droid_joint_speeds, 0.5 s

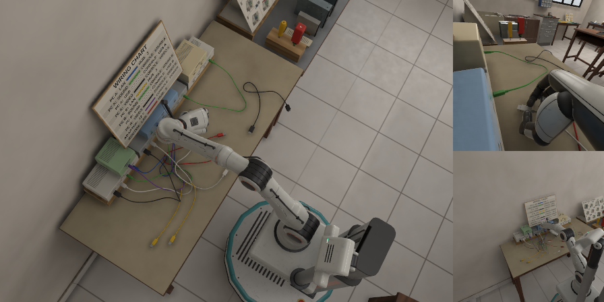R joints 1 39 74 -73 97 124, 718 -202 16, 34 -30 -89, -68 -74 -1, 2, tips 25 50 154, 26 81 156, 9 64 89, -14 60 80, -31 60 72. Torso joints 375. Base. Camera 233 501 1973, 13 -31 -94, -85 -52 6

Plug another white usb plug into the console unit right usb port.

[-0.01, -0.10, 0.09, 0.00, 0.02, -0.01, 1.00, 0.000, -0.001, -0.001, 0.000, -0.002, -0.001, 0.000, 0.000, -0.002, 0.000, 0.000, 0.000, 0.000, 0.000, 0.000, 0.000, 0.000, 0.000, 0.000]
